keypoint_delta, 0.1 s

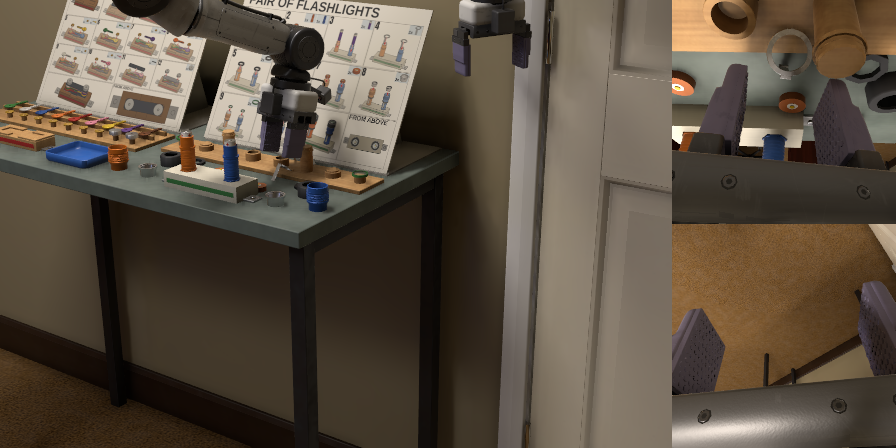R 249 402 1775, 3 100 1, 94 -3 35, 94. L -101 554 1814, -17 97 -17, 69 0 -72, 47. Base. Camera 609, 0 36 93, 100 1 0

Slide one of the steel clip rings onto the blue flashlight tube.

L499509498501500500501500500 B500500500
